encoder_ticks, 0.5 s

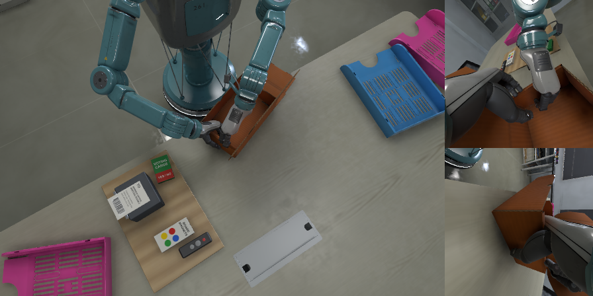R joints 54 48 -41 90 90 -60 -102, 598 -235 770, 60 10 -79, -28 96 -9, 5, tips 15 38 123, 21 58 124, 4 57 123. L joints 96 -20 -84 34 84 -50 -10, 607 -202 842, 2 -4 -100, -49 87 -4, 47, tips 15 -14 125, 21 -78 125, 4 -75 123. Torso joints 182. Base. Camera 902 -425 1744, -28 18 -94, 55 84 0
2662,2593,1582,3069,3076,1360,893,5,15,38,123,21,58,124,4,57,123,3142,1819,1093,2431,3009,1484,1938,47,15,-14,125,21,-78,125,4,-75,123,182,0,0,2048

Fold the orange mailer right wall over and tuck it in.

2660,2588,1582,3056,3082,1360,873,0,20,50,119,21,56,123,4,52,121,3128,1769,1123,2310,3052,1458,1849,56,16,-14,125,21,-81,126,5,-89,129,181,0,0,2048
